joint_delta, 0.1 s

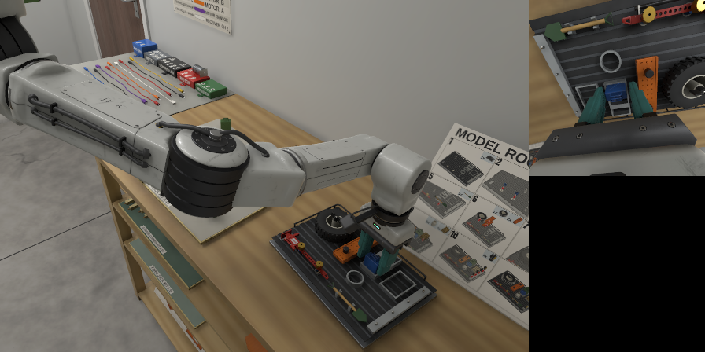R joints 72 78 -100 68 82 -76 6, 790 -448 60, 0 0 -100, 15 99 0, 44. Torso joints 470. Base. Camera 270 -661 649, 55 58 -60, 74 -67 3

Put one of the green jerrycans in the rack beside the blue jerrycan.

R512521515543506475515506 B500500500
